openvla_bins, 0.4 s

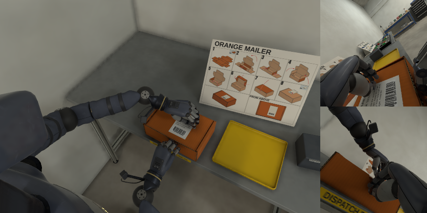R 36 152 850, 44 -27 86, 19 -91 -38, 0, tips 15 41 124, 21 50 126, 4 50 125, -12 51 122, -28 53 109. L 127 76 857, 57 63 52, -75 15 64, 0, tips 7 -43 122, 21 -56 126, 4 -57 125, -13 -57 122, -27 -60 109. Base. Camera 1675, -7 -63 -78

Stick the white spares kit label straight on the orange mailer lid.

128 128 128 128 128 128 1 128 128 128 128 128 128 128 128 128 128 128 128 128 128 128 113 147 115 128 128 128 48 133 130 128 128 128 128 128 128 128 128 128 128 128 128 128 128 128 128
